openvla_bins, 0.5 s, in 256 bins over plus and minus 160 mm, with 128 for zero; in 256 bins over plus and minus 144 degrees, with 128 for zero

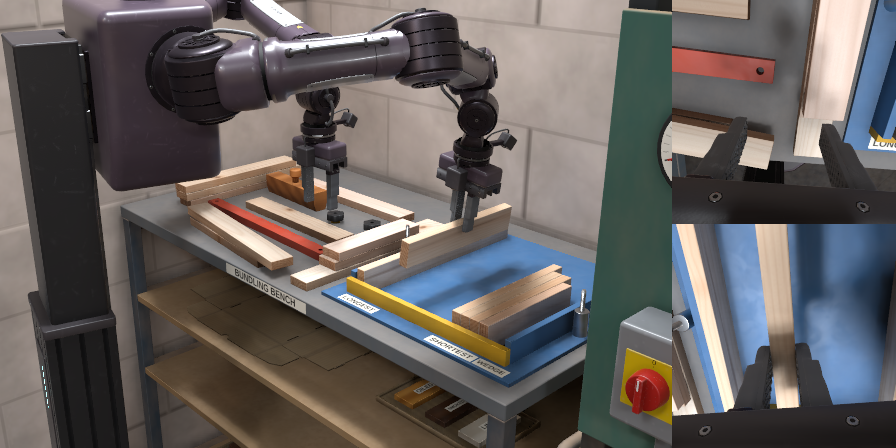R 230 -4 1536, -7 89 45, 65 38 -66, 18. L -30 -48 1652, 2 94 35, 66 25 -70, 59. Base. Camera 685, -1 -93 -36

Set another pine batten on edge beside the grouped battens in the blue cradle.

171 159 82 118 131 120 30 128 128 128 128 128 128 137 128 128 128
